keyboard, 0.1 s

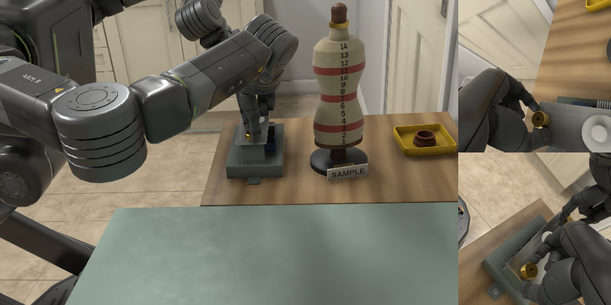R 0 421 840, 0 100 -1, -20 1 98, 14, tips 15 26 125, 15 67 125, 7 44 74, -10 40 66, -22 39 59. L 16 421 997, 1 100 0, -85 0 -53, 14, tips 15 -27 124, 15 -68 126, 6 -44 74, -10 -40 66, -21 -39 60. Base. Camera 518, -5 48 88, 99 10 0

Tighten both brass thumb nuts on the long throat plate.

R> a1 r1 q7 x4 thumb 1 6 0 index 1 -3 0 L> a1 r1 q7 x4 thumb -1 -4 0 index 0 5 0
